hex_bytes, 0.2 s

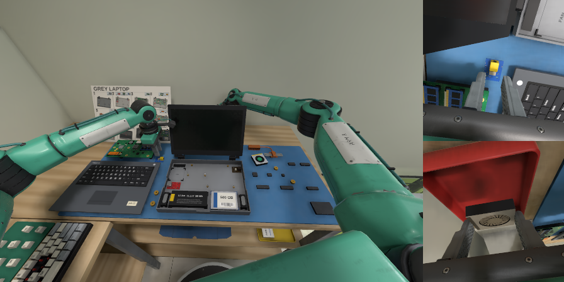R -6 469 684, -65 76 2, -3 0 -100, 59. L -249 473 462, 1 100 0, -2 0 -100, 23. Base. Camera 1341, 0 66 75, 100 0 0

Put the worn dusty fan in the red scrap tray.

7AC7FE8478008008008E3800800800800800800C99800800800
